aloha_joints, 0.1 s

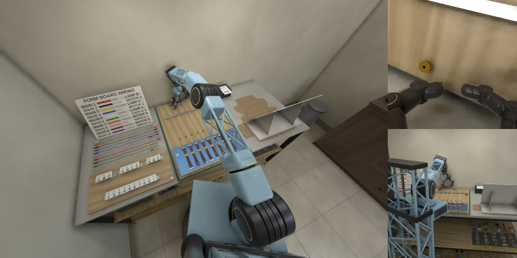R joints -24 74 19 38 -35 73 -92, 908 405 44, 14 -23 -96, -67 70 -26, 27, tips 0 -26 158, 30 125 157, 0 24 160, -30 123 158. Torso joints 488. Base. Head 7 54. Camera 13 212 828, 59 7 -81, 12 -99 0
[-0.425, 1.283, 0.325, 0.665, -0.617, 1.267, -1.598, 0.18, 0.000, -0.026, 0.158, 0.030, 0.125, 0.157, 0.000, 0.024, 0.160, -0.030, 0.123, 0.158, 0.488, 0.000, 0.000, 0.000, 0.118, 0.938]

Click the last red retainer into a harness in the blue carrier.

[-0.429, 1.285, 0.320, 0.662, -0.621, 1.270, -1.596, 0.18, 0.000, -0.027, 0.158, 0.030, 0.125, 0.156, 0.000, 0.024, 0.160, -0.030, 0.127, 0.153, 0.488, 0.000, 0.000, 0.000, 0.117, 0.937]
